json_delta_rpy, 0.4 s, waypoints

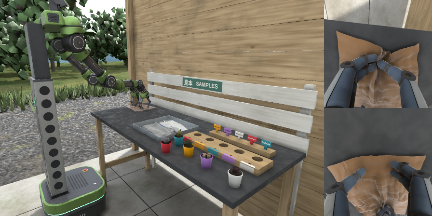R 716 -59 829, -2 0 -100, -100 -1 2, 55, tips 0 -37 145, 12 36 146, -12 36 147. L 710 114 814, -3 0 -100, 100 2 -3, 0, tips 0 7 141, 12 -10 144, -12 -8 144. Base. Camera -306 -1740 1320, 57 78 -25, 81 -59 -1

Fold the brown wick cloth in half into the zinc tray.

{"right": {"position": {"x": 1.2, "y": 1.6, "z": -6.0}, "rotation": {"roll": 0.1, "pitch": 0.1, "yaw": 0.0}, "grip": 0.45, "thumb": {"thumb_x": 0.0, "thumb_y": -0.4, "thumb_z": 0.0}, "index": {"index_x": 0.0, "index_y": -0.1, "index_z": 0.1}, "middle": {"middle_x": 0.0, "middle_y": -0.2, "middle_z": 0.1}}, "left": {"position": {"x": 0.1, "y": 0.1, "z": -4.0}, "rotation": {"roll": -0.2, "pitch": -0.3, "yaw": -0.1}, "thumb": {"thumb_x": 0.0, "thumb_y": -19.5, "thumb_z": -11.5}, "index": {"index_x": 0.0, "index_y": 17.8, "index_z": -8.3}, "middle": {"middle_x": 0.0, "middle_y": 16.5, "middle_z": -7.4}}, "base": {"forward": 0.0, "left": 0.6, "turn_left": 0.0}}
